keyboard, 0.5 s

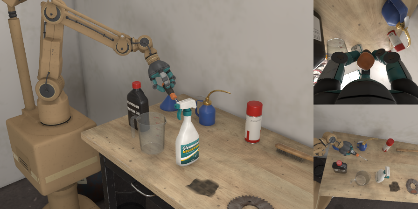R 19 688 1665, 43 76 -49, 81 -57 -17, 28, tips 0 -25 119, 23 13 119, -19 11 118. Camera 888, -2 42 91, 100 4 0

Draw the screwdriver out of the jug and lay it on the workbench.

> d3 f57 w20 k13 q19 j11 x15 thumb 0 0 -1 index 0 0 -1 middle -1 0 1
